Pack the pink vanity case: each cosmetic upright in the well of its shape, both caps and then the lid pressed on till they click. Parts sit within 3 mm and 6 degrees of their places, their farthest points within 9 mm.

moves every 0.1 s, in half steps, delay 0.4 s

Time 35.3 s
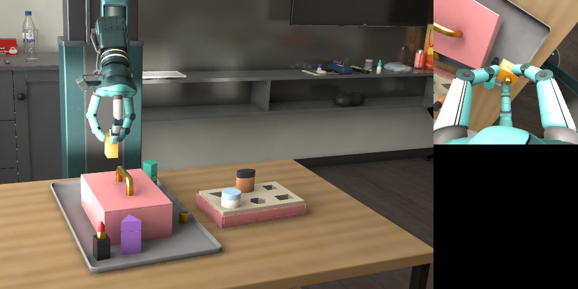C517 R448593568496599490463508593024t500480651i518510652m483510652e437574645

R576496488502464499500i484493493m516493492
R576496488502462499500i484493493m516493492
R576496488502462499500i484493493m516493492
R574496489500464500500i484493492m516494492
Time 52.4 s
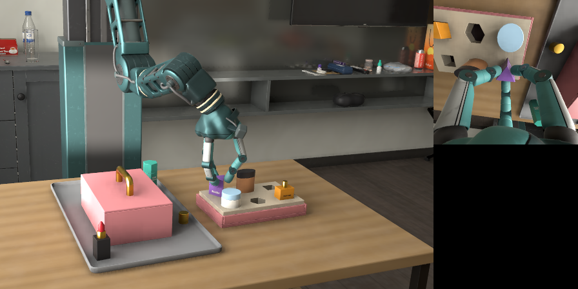C517 R508610552507600497400507500021t500482652i516510652m483510652e455566611

R500492500
R500484500
R500470500
R499456498500502500500
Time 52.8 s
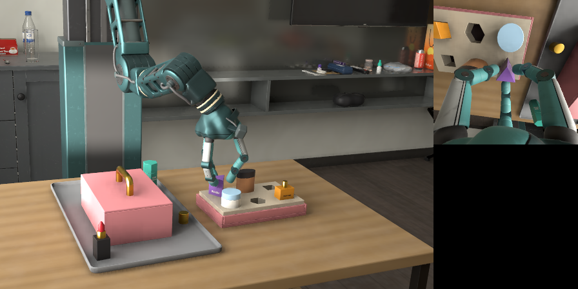C517 R508610552507600497400507500029t500477652i520511652m480512652e455566611

R492452491500506500500
R485456481502510499500t500497500i503502500m498501500
R473468469502518499500t500491500i508504500m493504500
R463484459502526499500
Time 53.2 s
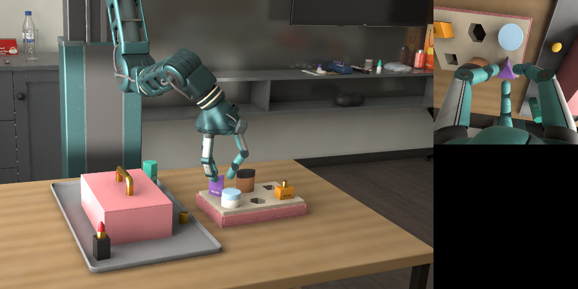C517 R508606553507600496400507500030t500477652i520511652m480512652e455565611

R456496449499532498500
R450502443499536498500
R448506440502538499500
R450506439502536499500
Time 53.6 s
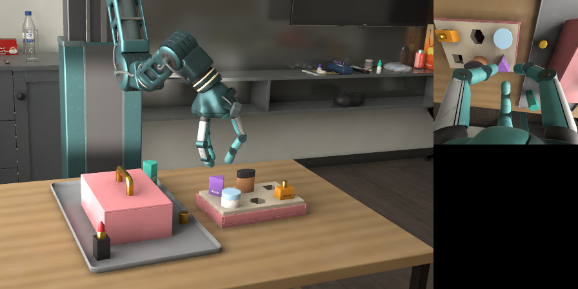C517 R505597549507600497401508507036t500473652i523513652m477513652e455564607

R451506441499536498500
R449506441499536498500
R449506441500538500500
R449506441500538500500
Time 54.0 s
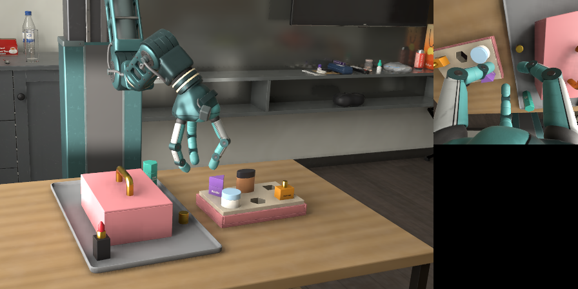C517 R494597537508600496406509533047t500468652i527516652m473516652e452563604

R449506441499536498500
R449506441499536498500
R449504441499536498500
R449506441500536500500
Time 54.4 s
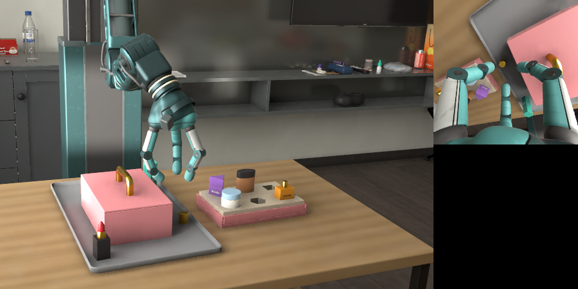C517 R483599524507600494418509557047t500468652i528516652m473516652e449561599

R452506442500536500500
R451504441499536498500
R449506441499536498500
R451508445499536498500
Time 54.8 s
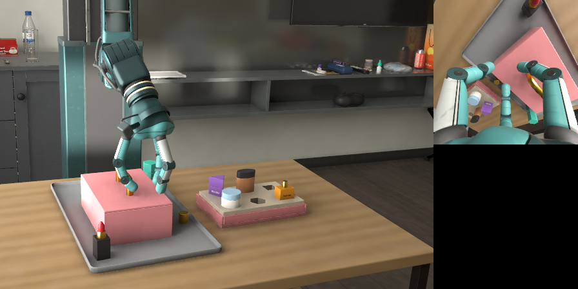C517 R472600512507599493437510577047t500468652i528516652m473516652e446557593

R460516453500530500500
R468524463500524500500
R479528475500516500500
R489530485500508500500
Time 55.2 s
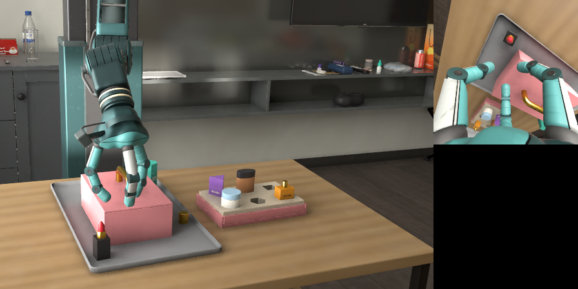C517 R461601499506599491459510591047t500468652i528516652m473516652e443551585

R497524495
R499514498
hold
R500502500
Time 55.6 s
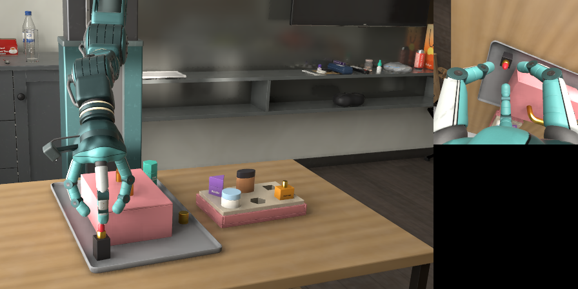C517 R454606491505599491477510597047t500468652i528516652m473516652e442544578

hold
hold
R501504502
R501510502
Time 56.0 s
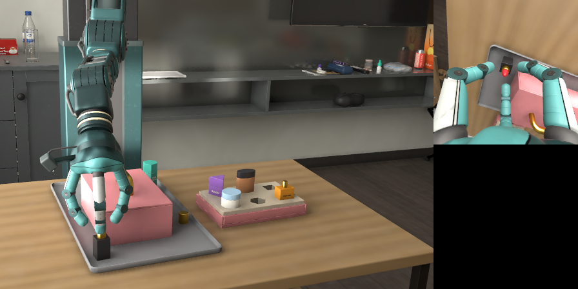C517 R454609490505599491478510597047t500468652i528516652m473516652e442542577

R501520502
R502524499t500503500i498499500m502499500
R502524499t500505500i496498500m504498500
R500522500t500505500i496498500
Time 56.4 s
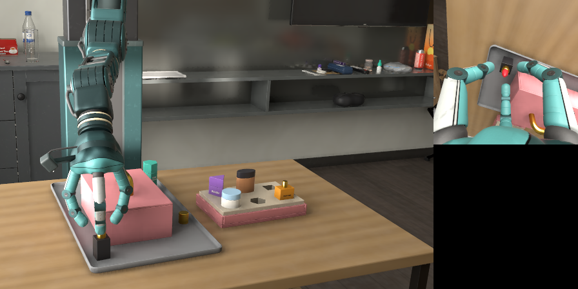C517 R454610490505599491478510597047t500468652i528516652m473516652e442542577

R500516500t500505500i496498500m504498500
R500510500t500505500i496498500m504498500
Rt500505500i496498500m504498500
Rt500505500i496498500m504498500
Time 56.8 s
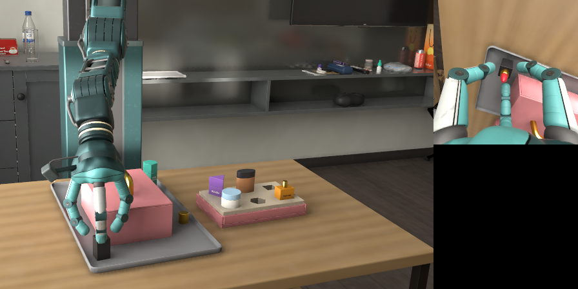C517 R454614490505599491478510597043t500471652i526515652m474515652e442540576

Rt500505500i496498500m504498500
Rt500502500i496497500m504498500
Rt500502498i496498498m503498498
Rt500507497i491495496m508495496
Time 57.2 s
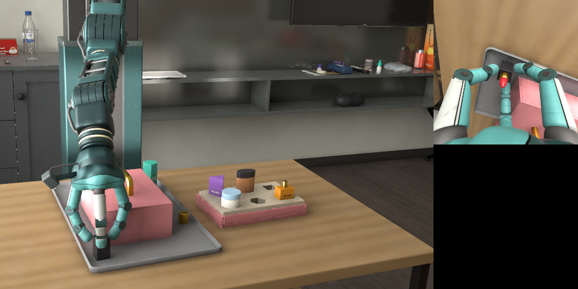C517 R454617490505599491478510597031t500477652i521512652m479512652e442539574

Rt500511495i487492493m513492493
Ri486492493
R500498500
R500490500
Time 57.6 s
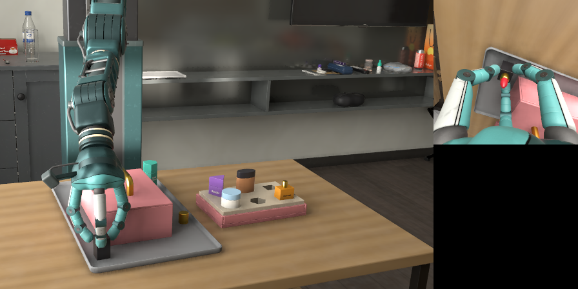C517 R454617490505599491478510597027t500480652i519511653m481511652e442539574

R500482500
R500466500
R500456500
R500462500
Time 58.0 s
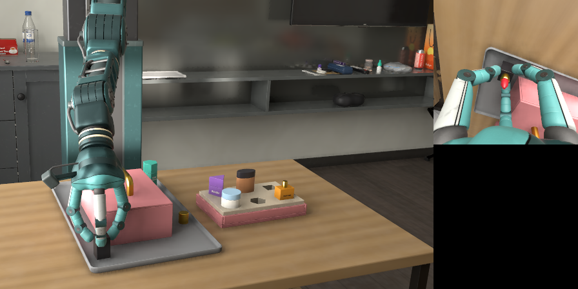C517 R454617490505599491478510597024t500481652i519511652m482511652e442539574

R501474502
R500488500
R500494500
hold
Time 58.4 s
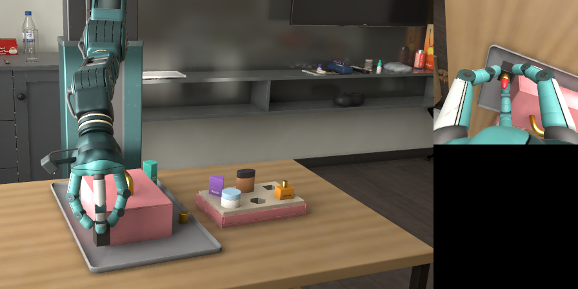C517 R454609490505599491478510597024t500481652i519511652m482511652e442542577

hold
R500492500
R500482500
R500468500
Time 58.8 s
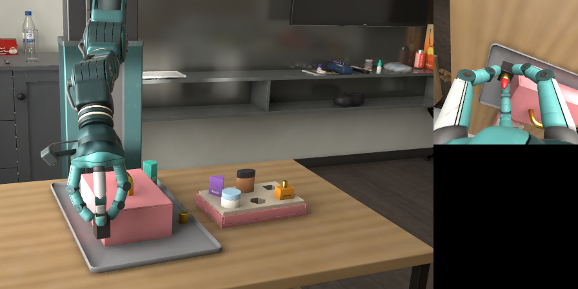C517 R454607490505599491478510597024t500481652i519511652m482511652e442543578

R505456504500498500500
R517452514500492500500
R529458527500484500500
R547472543500476500500
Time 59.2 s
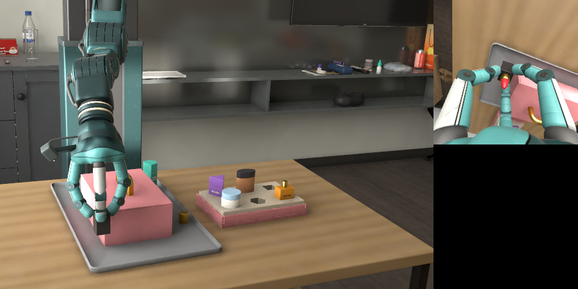C517 R454604490505599491478510597024t500481652i519511652m482511652e442544578

R561484555500468500500
R569492562500464500500
R572496563500462500500
R570496564501460502500
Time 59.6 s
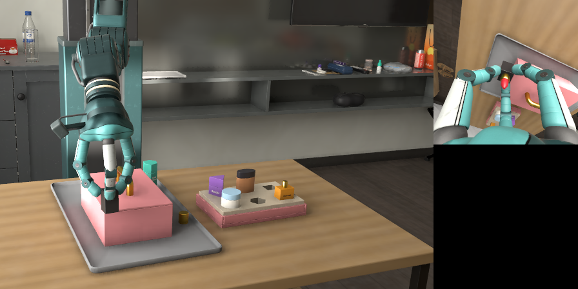C517 R458595494505599491470511595024t500481652i519511652m482511652e443546581

R571496566501460502500
R573496565500462500500
R573496565500462500500
R570496564500462500500i486493493m514493494
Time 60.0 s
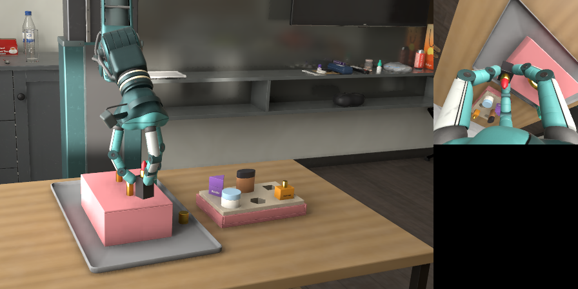C517 R473593507507599492446511583024t500481652i519511652m481511652e447553589

R571496566501462502500
R573496565501462502500
R573496565500462500500
R571496566502462499500
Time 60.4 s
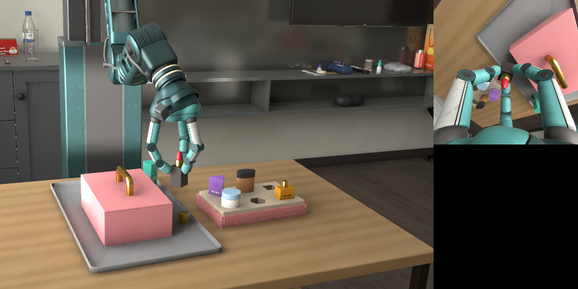C517 R489592521508599493424510564024t500481652i519511652m482511652e451558595

R571496566502462499500
R570496564500460500500
R570496564501460502500t500508497i486493493m514493493
R573496565501462502500
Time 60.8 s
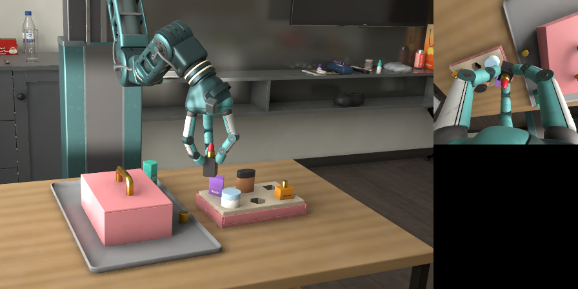C517 R504592535509600495409510541024t500481652i519511652m482511652e456560600

R573496565500462500500
R569498562500464500500
R564502558500466500500
R554518548500472500500i486493493m514493493
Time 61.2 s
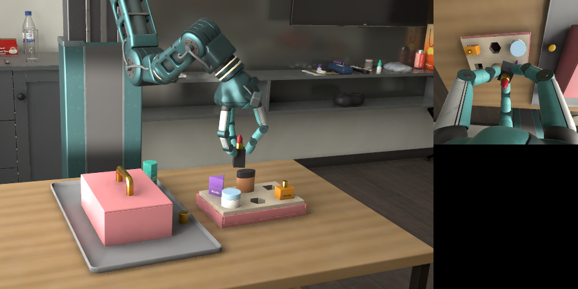C517 R519591549508600498401508513024t500481652i519511652m482511652e462560603

R538534536500478500500i486493493m514493493
R522550520500488500500i486493493m514494493
R509558509502494499500i486493493m514494493
R501552502i486493493m514494493
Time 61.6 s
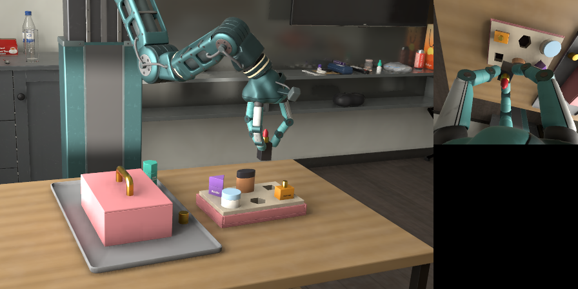C517 R534591562508600500401508486024t500481652i519511652m482511652e470558606

R499540498i486493493m514494493
R499524498i486493493m514494493
R500514500i486493493m514494493
Ri486493493m514494493
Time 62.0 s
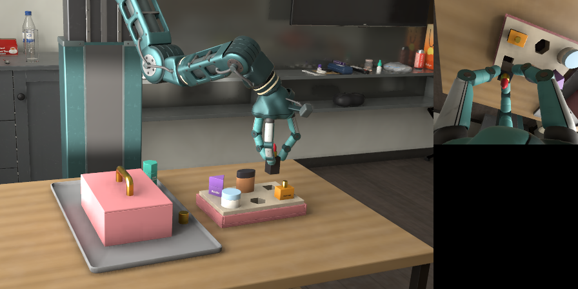C517 R538602566508600501403508478024t500481652i519511652m482511652e472558608

Ri486493493m514494493
Ri486493493m514494494
Ri486493493m514494494
Ri486493493m514494494
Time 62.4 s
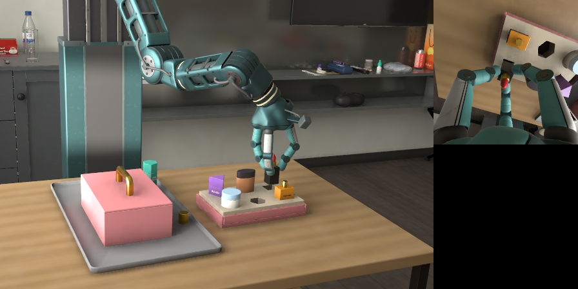C517 R538607566508600501403508478024t500481652i519511652m482511652e471559608

R498502501i486493493m514494493
R496504500499502498500i486493493m514494493
R496508500i486493493m514494493
R498512501i486493493m514494493
